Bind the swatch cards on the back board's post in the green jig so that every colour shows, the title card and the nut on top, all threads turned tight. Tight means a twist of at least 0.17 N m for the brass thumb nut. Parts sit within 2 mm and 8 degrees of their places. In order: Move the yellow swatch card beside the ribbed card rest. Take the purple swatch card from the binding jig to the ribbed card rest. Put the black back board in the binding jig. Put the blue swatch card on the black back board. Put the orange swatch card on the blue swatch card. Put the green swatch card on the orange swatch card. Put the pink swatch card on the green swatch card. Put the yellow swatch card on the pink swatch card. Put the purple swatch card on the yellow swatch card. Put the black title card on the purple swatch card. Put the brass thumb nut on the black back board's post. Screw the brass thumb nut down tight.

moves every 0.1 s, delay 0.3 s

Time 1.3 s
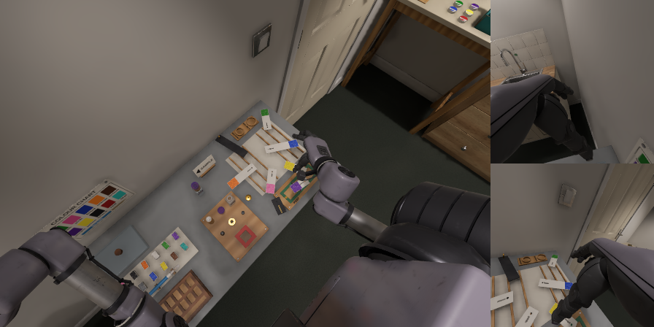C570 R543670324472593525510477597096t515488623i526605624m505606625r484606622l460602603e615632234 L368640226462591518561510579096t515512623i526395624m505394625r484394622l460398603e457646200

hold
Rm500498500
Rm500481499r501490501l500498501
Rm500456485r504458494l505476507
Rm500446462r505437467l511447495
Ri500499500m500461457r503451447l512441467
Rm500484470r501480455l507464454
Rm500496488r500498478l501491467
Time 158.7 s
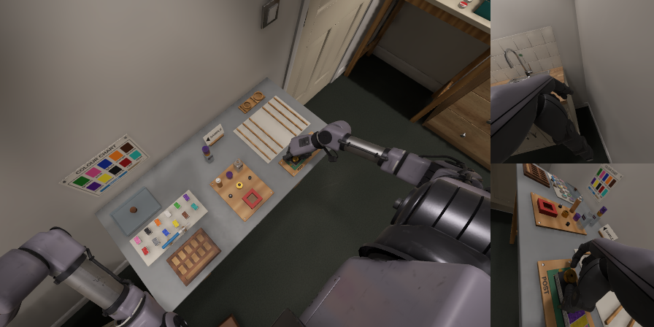C569 R551709341500600501400500497019t515523609i523570610m505543574r489540566l473538559e617620288 L368635230462591518561510579096t515512623i526395624m505394625r484394622l460398603e456641204

R500500500500504500500i499495500
R500500500500506500500t500502500i500500499
R500500500500510500500t500499499i500498498
R501500500500516499500t501504498i500494497m500500498r500500498l500500499
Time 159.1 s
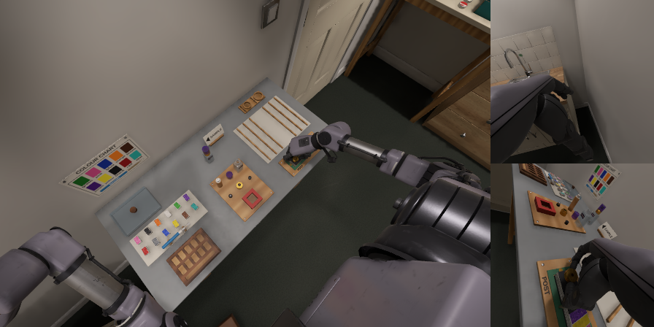C569 R551710341500600500400500501012t515527609i522564610m505543574r489540566l473538559e616620287 L368635230462591518561510579096t515512623i526395624m505394625r484394622l460398603e456641204

R502501500500527499500t501509496i499489495m500500497r500500497l500500497
R502501500500537500500t501510496i499489495m500500497r500500497
R502501500501543500500t502511496i499489495m500500497r500500497l500500498
R502500499501544500500m500500497r500500497l500500498
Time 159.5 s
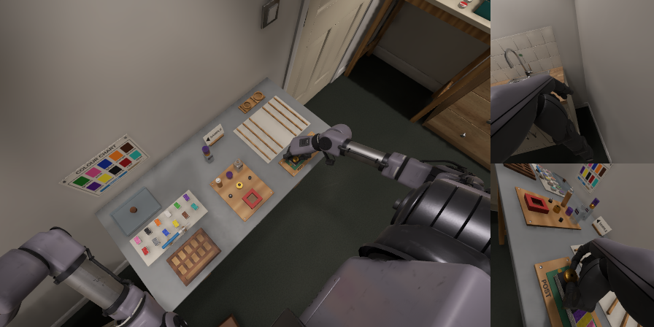C569 R551710341500600500401500515011t515527608i522563609m505543574r489540566l473538559e618620284 L367635230462591518561510579096t515512623i526395624m505394625r484394622l460398603e456641204

R501500499501545500500m500500497r500500497l500500498
R501500499501548500500m500500497r500500497l500500498
R500501499501551500500
R501500499501553499500m500500497r500501497l500501498
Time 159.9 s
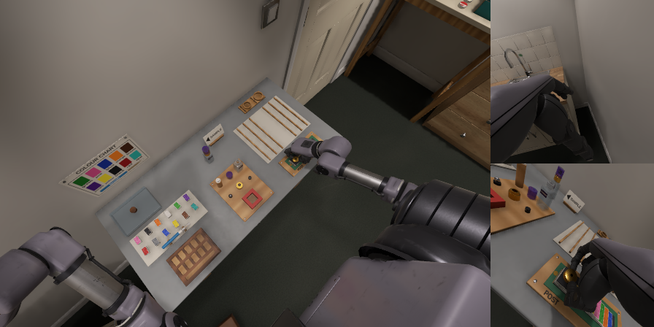C569 R552710341500600499424501565008t514529608i522561609m505543570r489540561l473538556e617626270 L367635230462591518561510579096t515512623i526395624m505394625r484394622l460398603e456641204

R501500499501554499500
R501500499501553499500m500500497l500501498
R500500498500553499500m500501498r500501499
R499500499500553499500
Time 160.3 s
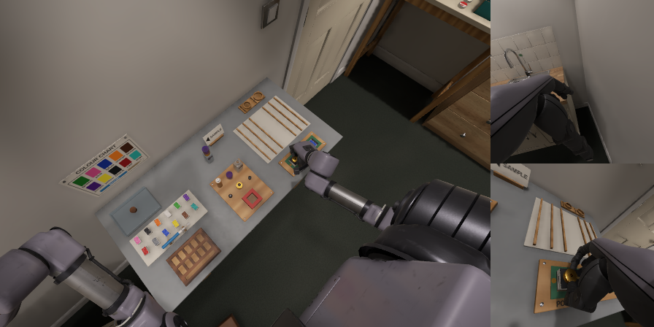C569 R552710340500600499484501599008t514529608i522561609m505543566r488541558l473538553e605636256 L368635230462591518561510579096t515512623i526395624m505394625r484394622l460398603e456641204

R499500499500553499500t504511496m500501499r500501499l500501499
R499500499499553499500
R499500499499553499500
R498500500499553499500
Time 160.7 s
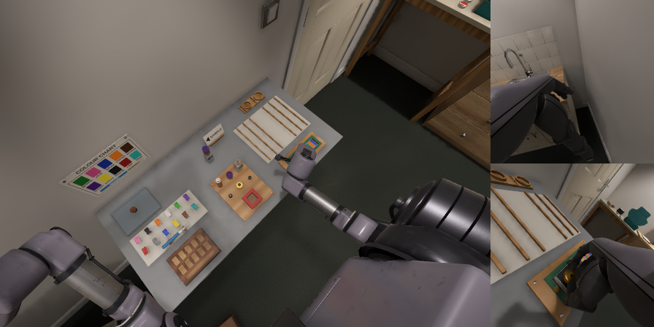C569 R553710340499600500555500584009t514528608i522560609m505544563r488542556l472539551e587645254 L368635230462591518561510579096t515512623i526395624m505394625r484394622l460398603e456641204

R499500500499547499500
R499500501499529499500
hold
hold
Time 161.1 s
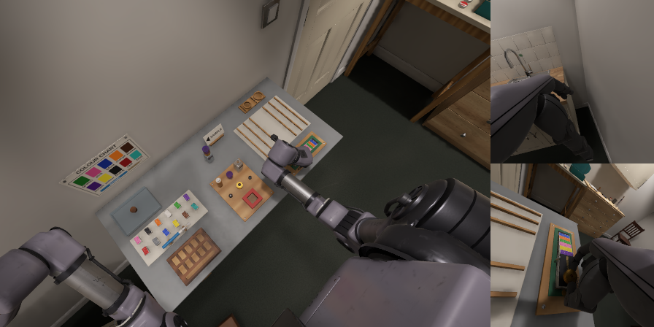C569 R552711339499600501597500524009t514528608i522560608m505545563r488543556l472540551e571648264 L367635230462591518561510579096t515512623i526395624m505394625r484394622l460398603e456641204

hold
R500500501500500500500
hold
hold
